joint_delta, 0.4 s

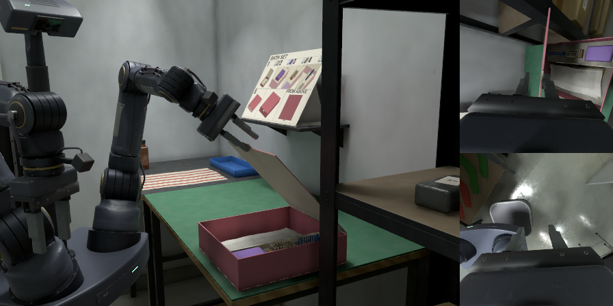R joints 25 -21 13 114 -15 82 -11, 256 -321 995, 0 0 -100, 0 -100 0, 51. L joints -53 19 -12 89 -59 67 -1, 516 75 1113, 72 27 -64, -50 -44 -75, 28. Torso joints 395. Base. Camera 755 -854 1262, -29 94 -18, 96 29 -3

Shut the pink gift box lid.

L437567510595475544673500 B500500500
